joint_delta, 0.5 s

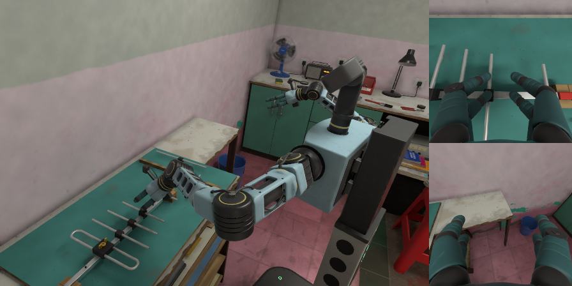R joints -24 69 46 130 61 -63 117, 502 -404 289, 87 0 -50, 0 -100 0, 112, tips 19 -66 131, 19 66 131, -19 66 131, -19 -66 131. L joints 63 94 -77 117 -127 50 -36, 498 452 102, 61 17 -78, 26 -96 -1, 31, tips 19 24 131, 19 -23 131, -19 -23 130, -19 24 131. Torso joints 611. Base. Camera -201 963 804, 55 -69 -47, -75 -65 9

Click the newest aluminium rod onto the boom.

R501501501500501499500500t500500500i500500500m500500500r500500500 L488525496479528457466499t500499500i500500500m500499501r500499500 B500500500
